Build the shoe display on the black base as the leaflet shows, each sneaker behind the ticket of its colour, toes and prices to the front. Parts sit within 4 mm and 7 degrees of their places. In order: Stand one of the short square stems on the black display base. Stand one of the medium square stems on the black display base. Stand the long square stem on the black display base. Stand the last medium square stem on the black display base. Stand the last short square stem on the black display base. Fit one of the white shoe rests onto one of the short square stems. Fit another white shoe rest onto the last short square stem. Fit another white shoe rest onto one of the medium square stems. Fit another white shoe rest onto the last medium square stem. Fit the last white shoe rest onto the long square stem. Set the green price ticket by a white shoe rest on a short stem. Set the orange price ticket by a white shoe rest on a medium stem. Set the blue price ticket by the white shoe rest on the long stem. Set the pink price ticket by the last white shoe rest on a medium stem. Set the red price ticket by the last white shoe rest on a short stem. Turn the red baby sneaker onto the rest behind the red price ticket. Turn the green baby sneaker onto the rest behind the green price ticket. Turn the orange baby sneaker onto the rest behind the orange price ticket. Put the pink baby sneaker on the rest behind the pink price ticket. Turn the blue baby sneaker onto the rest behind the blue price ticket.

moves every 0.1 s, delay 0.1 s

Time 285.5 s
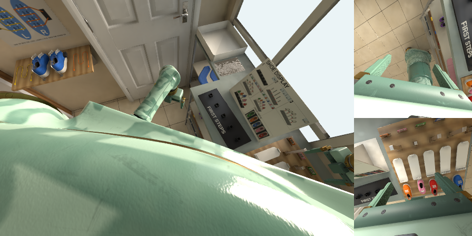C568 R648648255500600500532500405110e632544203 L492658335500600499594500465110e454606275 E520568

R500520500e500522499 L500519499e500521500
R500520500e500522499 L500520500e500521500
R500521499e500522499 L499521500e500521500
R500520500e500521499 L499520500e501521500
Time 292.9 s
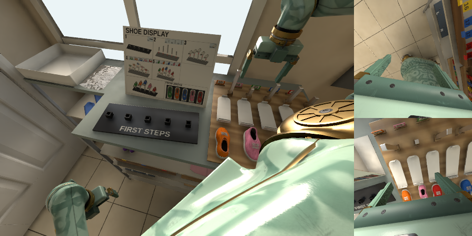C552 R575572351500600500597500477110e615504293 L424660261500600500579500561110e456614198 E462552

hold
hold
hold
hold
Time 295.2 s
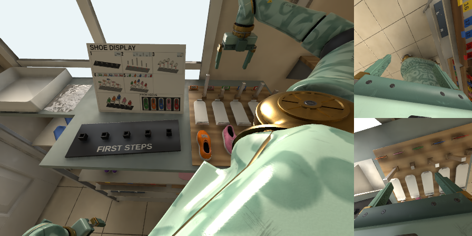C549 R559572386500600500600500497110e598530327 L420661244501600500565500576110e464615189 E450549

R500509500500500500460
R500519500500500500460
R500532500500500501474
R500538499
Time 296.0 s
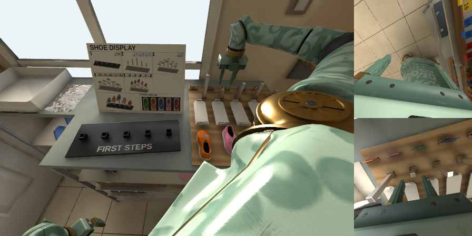C549 R558593386500600500600500497044e599532326 L420661244501600500565500576110e464615189 E450549

R501504499
hold
R500499500
hold
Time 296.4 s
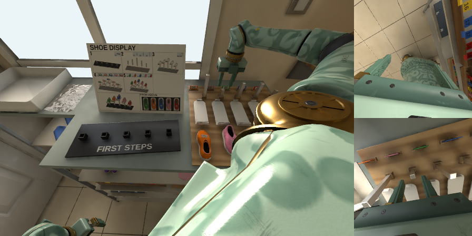C549 R558595386499600500600501497044e599532326 L420661244501600500565500576110e464615189 E450549

hold
hold
R500508499
R500517500501500500500
R500525500
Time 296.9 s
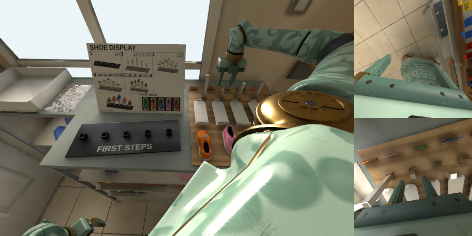C549 R558596386499600500600501497044e599532327 L420661244501600500565500576110e464615189 E450549

R500529500501500499500
R500525500e498508503
R500516500e499506501
R500507499
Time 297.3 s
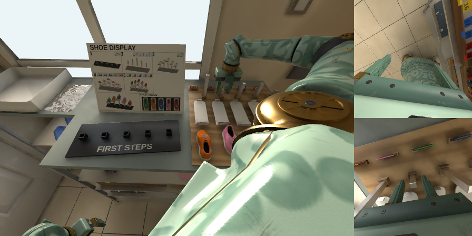C549 R558607386500600501600500497044e598534328 L420661244501600500565500576110e464615189 E450549

hold
hold
R501499500500500500460
R500499500500500500460
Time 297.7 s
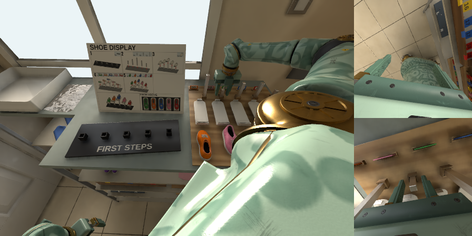C549 R558609386500600501600500497044e598534328 L420661244501600500565500576110e464615189 E450549

R500499500500500500460
hold
R500498500
R500490500
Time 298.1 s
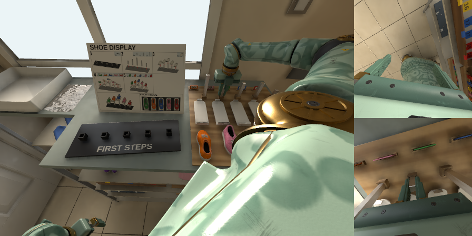C549 R558609386500600501600500497013e598534328 L420661244501600500565500576110e464615189 E450549

R499480499
R496469494
R491463488
R484469479
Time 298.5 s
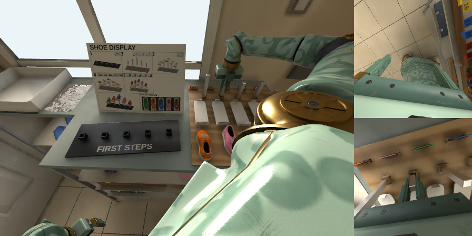C549 R558603386500600501600500497013e599533326 L420661244501600500565500576110e464615189 E450549

R476481469
R470493461499499501500
R467500457e503503497
R466502456499499500500e499505502
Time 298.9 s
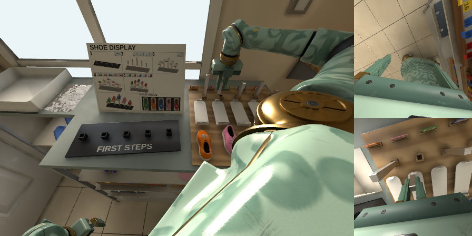C549 R550592376501600502600500498013e601531324 L420661244501600500565500576110e464615189 E450549

R465501455499499500500e495503506
R466501454e493502508
R466501454499499501500e491505511
R464501455
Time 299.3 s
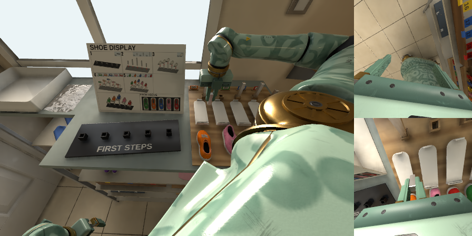C549 R534593355501600502600499499013e600533325 L420661244501600500565500576110e464615189 E450549

R462501458499499500500
R456501465 L499500500
R450501474499499500500
R446501483
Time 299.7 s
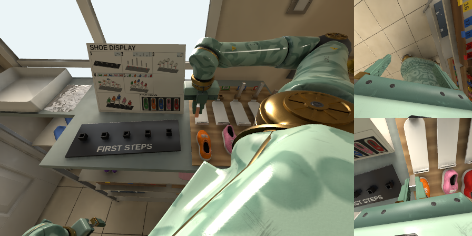C549 R520593339500600502600500500013e589536336 L420661244500600500565500576110e464615189 E450549

R445501489
R444500492500499501500e438509523
R444500493e440505517
R445500492500499501500
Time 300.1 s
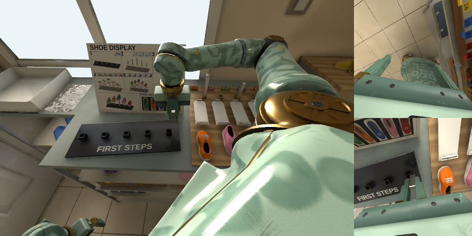C549 R494594332501600501600499501013e563541349 L419661244500600500565500576110e464615189 E450549

R444501492
R444501492500499501500
R445501492500499501500
R445500492
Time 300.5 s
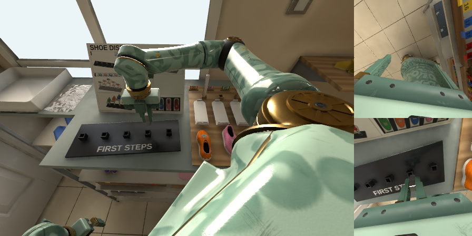C549 R470594329501600500600499502013e538543352 L419661244500600500565500576110e464615189 E450549

R445500492500499501500
R445500492
R445501491501499501500
R446501490501499501500
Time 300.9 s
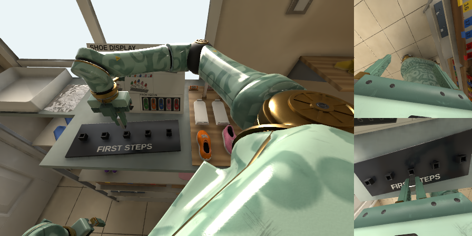C549 R446594326501600500600499504013e514543348 L419661244500600500565500576110e464615189 E450549

R445500490
R445500490500499501500
R446500490
R451502491501499502500
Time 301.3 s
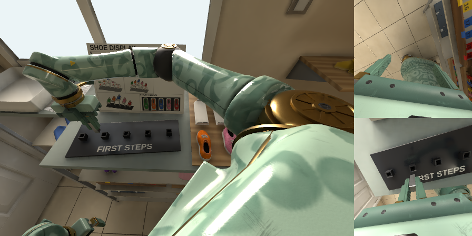C549 R422595321501600499600499505013e492542336 L419661244500600500565500576110e464615189 E450549

R458503493
R473507496
R488509498
R497507501
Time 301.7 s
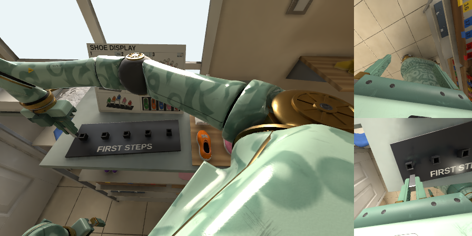C549 R405597318501600500600499506013e477541320 L419661244501600500565500576110e464615189 E450549

hold
hold
hold
hold
R500505508
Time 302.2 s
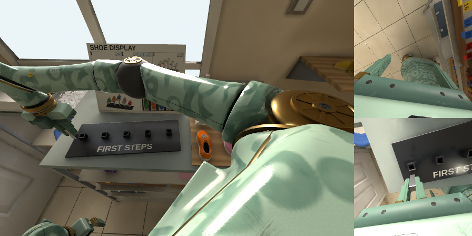C549 R404599318500600500600500506013e476542319 L419661244501600500565500576110e464615189 E450549

R500510514501500500500
R500510514
R500507510
R500505505
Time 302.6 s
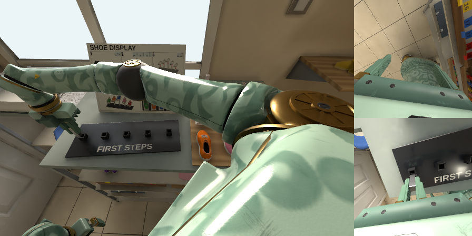C549 R404601322500600501600500506013e476544318 L419661244501600500565500576110e464615189 E450549

R500504501
R500504500
R500505499
R501506499
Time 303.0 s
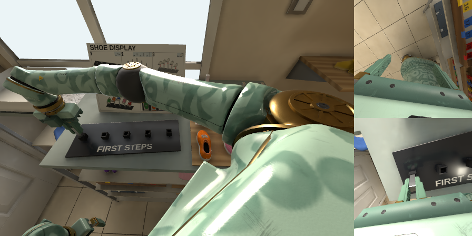C549 R403604324500600501600500506013e476545318 L419661244501600500565500576110e464615189 E450549

R501508500
R500505501
hold
hold
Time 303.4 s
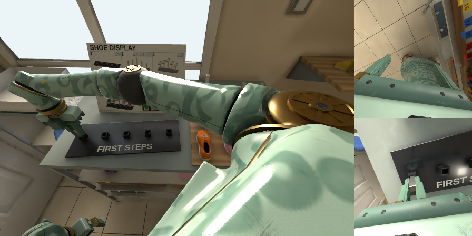C549 R404607324500600501600500506013e476547317 L419661244501600500565500576110e464615189 E450549

hold
R500502500
R500505500
R500507500
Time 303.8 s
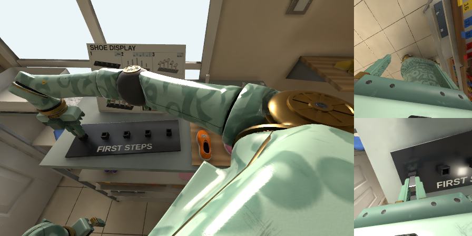C549 R403608324500600501600500506013e476547317 L419661244501600500565500576110e464615189 E450549

R501506500500500500519
R501504500
hold
hold
hold
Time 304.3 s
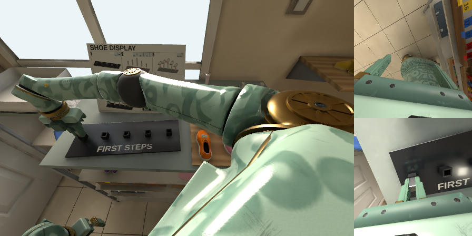C549 R403609324500600501600500506013e475548317 L419661244501600500565500576110e464615189 E450549

hold
R500500500
hold
R500497499
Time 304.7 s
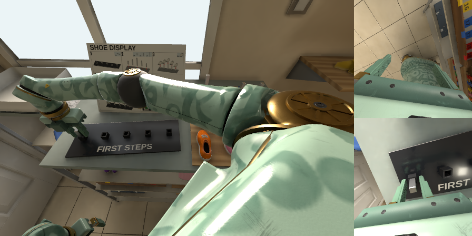C549 R404610324500600501600500506032e476548316 L419661244501600500565500576110e464615189 E450549

R500490500
R501480500501500500512
R506470500
R512465501
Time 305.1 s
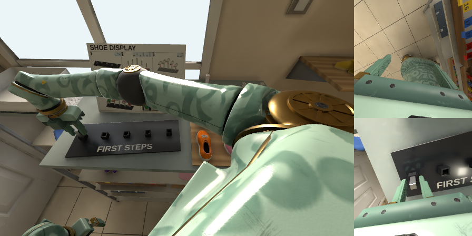C549 R404606324500600501600500506043e476546317 L419661244501600500565500576110e464615189 E450549

R529473504499500500500
R546486506
R555494507499501500500
R557497506
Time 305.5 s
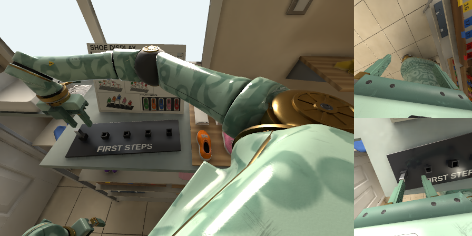C549 R415595325499600502600501506044e488541332 L419661244501600500565500576110e464615189 E450549

R558497506e550505532
R557497506
R557497506499501499500
R558496506
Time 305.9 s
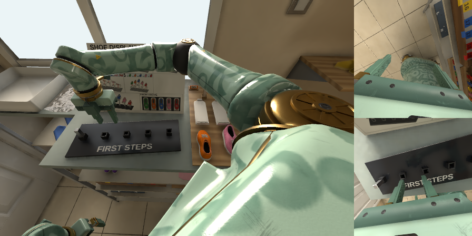C549 R439593328498600502600502505044e510542346 L419661244501600500565500576110e464615189 E450549

R558496505
R557496505500501498500
R557496505
R557496505499501499500
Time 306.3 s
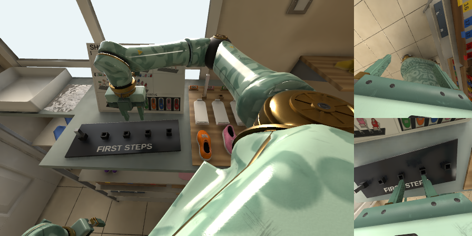C549 R464592330499600502600501504044e533541352 L419661244501600500565500576110e464615189 E450549

R557496505
R557496505
R557496504500501499500
R557496505
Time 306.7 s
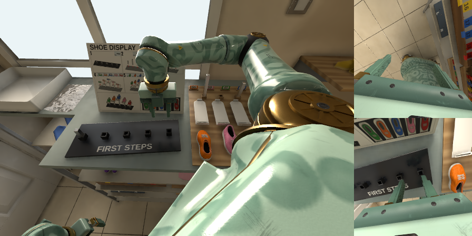C549 R488590333499600501600501503044e558540351 L419661244501600500565500576110e464615189 E450549

R557496507
R556496511499501499500
R554496518
R551496525
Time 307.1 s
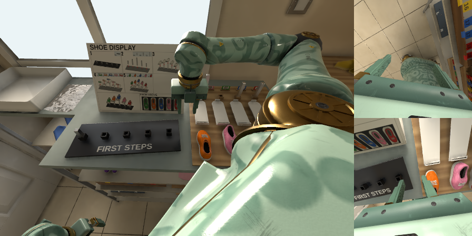C549 R512588336499600501600501501044e585536339 L419661244501600500565500576110e464615189 E450549

R548496531500501499500
R546496536
R545496536e520496475
R545496536501501499500e517498478
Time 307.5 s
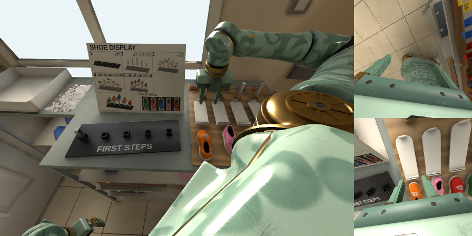C549 R530587346499600501600501500044e601533324 L419661244501600500565500576110e464615189 E450549

R545496536
R546496536
R545496536500501499500
R546496536
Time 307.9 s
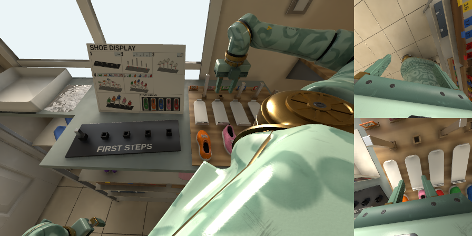C549 R551586364500600501600500500044e607531316 L419661244501600500565500576110e464615189 E450549

R546496535501501500500e501498498
R545496534e499500501
R541497530501501499500e497498504
R533500525e496499506
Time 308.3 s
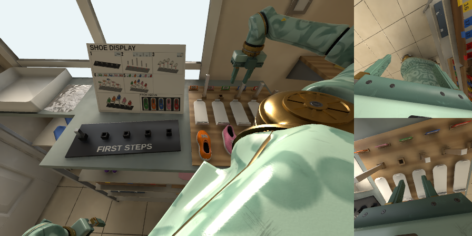C549 R571584378499600500600501498044e607529315 L419661244500600500565500576110e464615189 E450549

R521505516
R510509507
R503507502
hold
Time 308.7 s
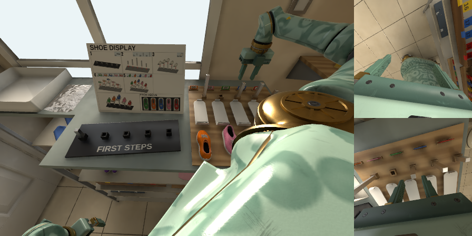C549 R580586385500600500600500498044e606530317 L419661244501600500565500576110e464615189 E450549

hold
hold
R501506500
R501513500
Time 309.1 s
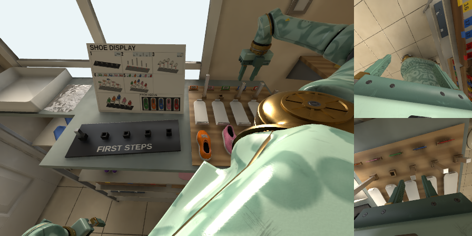C549 R581587386500600501600500498044e606530317 L419661244501600500565500576110e464615189 E450549

R500522500
R500528500501500501500
R500529500
R501527500
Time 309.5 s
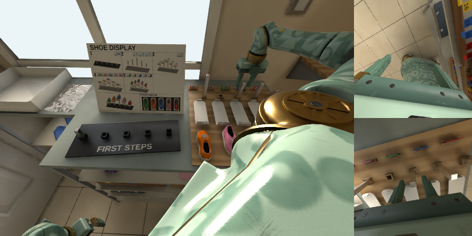C549 R581596386500600501600500498044e606531318 L419661244501600500565500576110e464615189 E450549

R501520500e499507502
R500512500e500505500
R500505500e500503500
hold
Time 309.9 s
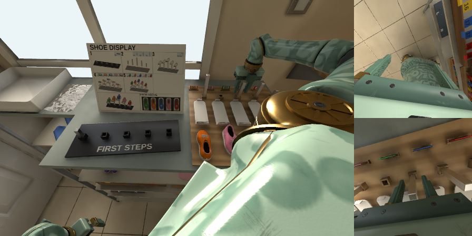C549 R581605386499600502600501497044e605534318 L419661244501600500565500576110e464615189 E450549

hold
R500499499500501500460
R500499499500501500460
R500500500500500500473
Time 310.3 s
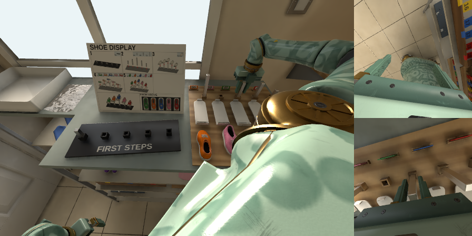C549 R581605386499600502600501497027e605534318 L419661244501600500565500576110e464615189 E450549

R500500500
R500498500
R500490500
R499481498
R490473492
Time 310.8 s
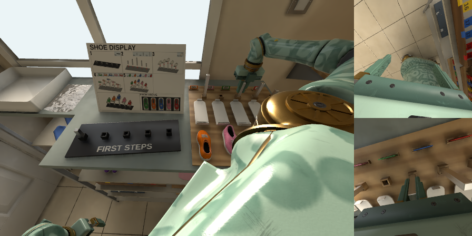C549 R581603386499600502600501497014e605533318 L419661244501600500565500576110e464615189 E450549

R479470484
R468476476500499500500e505497492
R460487470e504500494
R455495467499499500500e501501499
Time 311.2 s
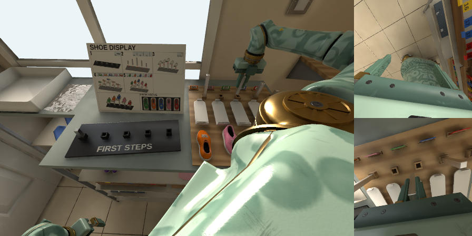C549 R573593380500600503600500497014e607531315 L419661244501600500565500576110e464615189 E450549

R455499466e498502503
R455500465499499500500e496503506
R455500465e494503510
R455500464499499501500e491506514
